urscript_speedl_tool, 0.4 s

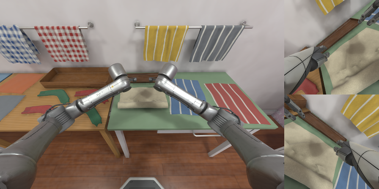R 116 528 536, 0 99 -13, 1 13 99, 39, tips 30 105 101, 29 155 105, 5 166 110, -19 157 105. L -108 528 537, -1 99 -13, 0 -13 -99, 40, tips 30 -104 101, 29 -155 105, 4 -166 110, -19 -157 105. Base. Head 0 46. Camera 1427, 0 72 69, 100 0 0

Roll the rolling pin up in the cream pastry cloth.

speedl(in_tool([0.008, -0.049, 0.050, -0.43, 0.00, 0.00]), a=5) # right
rq_move(157) # right
set_thumb([0.000, 0.000, 0.000]) # right
set_index([0.000, 0.000, 0.000]) # right
set_middle([0.000, 0.000, 0.000]) # right
set_ring([0.000, 0.000, 0.000]) # right
speedl(in_tool([0.008, 0.049, 0.048, 0.44, 0.00, -0.01]), a=5) # left
rq_move(158) # left
set_thumb([0.000, 0.000, 0.000]) # left
set_index([0.000, 0.000, 0.000]) # left
set_middle([0.000, 0.000, 0.000]) # left
set_ring([0.000, 0.000, 0.000]) # left
set_base([0.000, 0.000, 0.000])
set_head([0.00, 0.00])
